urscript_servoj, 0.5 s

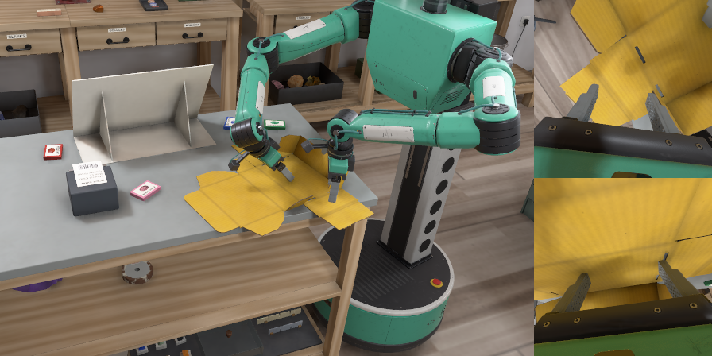R joints 77 11 -95 61 -68 103 -130, 567 -40 878, -63 -2 -78, 3 -100 0, 100. L joints 95 41 -109 109 90 -72 27, 539 169 919, -2 -4 -100, -64 -77 4, 70. Torso joints 655. Base. Camera 1503 1096 1823, -51 -65 -56, -81 58 7
servoj([1.3509, 0.1943, -1.6659, 1.0729, -1.1840, 1.7909, -2.2663]) # right
rq_move(24) # right
servoj([1.6504, 0.7111, -1.9032, 1.8945, 1.5670, -1.2576, 0.4713]) # left
rq_move(94) # left
set_torso([0.655])
set_base([0.000, 0.000, 0.0000])

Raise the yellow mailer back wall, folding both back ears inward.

servoj([1.3493, 0.1948, -1.6711, 1.0778, -1.1940, 1.7821, -2.2639]) # right
rq_move(23) # right
servoj([1.6342, 0.6411, -1.8818, 1.6733, 1.6310, -1.2368, 0.9728]) # left
set_torso([0.649])
set_base([0.000, 0.000, -0.0001])
